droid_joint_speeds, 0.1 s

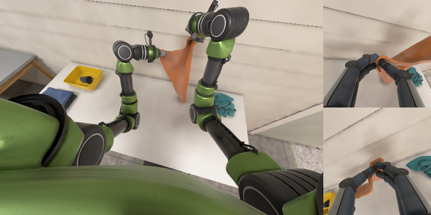R joints -19 47 119 20 -97 126, 664 -20 1360, 75 0 -66, -22 -94 -25, 0, tips 0 -12 145, 12 4 146, -12 4 145. L joints 6 26 128 57 -94 97, 639 147 1261, 82 -20 -54, -14 -98 17, 0, tips 0 8 146, 12 -5 148, -12 -7 148. Torso joints 658. Base. Camera 99 15 1645, 47 11 -88, 22 -97 0

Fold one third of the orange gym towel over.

[-0.09, -0.01, -0.05, -0.05, 0.02, -0.07, 1.00, 0.000, 0.000, 0.000, 0.000, 0.000, 0.000, 0.000, 0.000, 0.000, 0.11, 0.32, -0.07, -0.10, -0.17, 0.37, 1.00, 0.000, 0.000, 0.000, 0.000, 0.000, 0.000, 0.000, 0.000, 0.000, 0.000, 0.000, 0.000, 0.00]
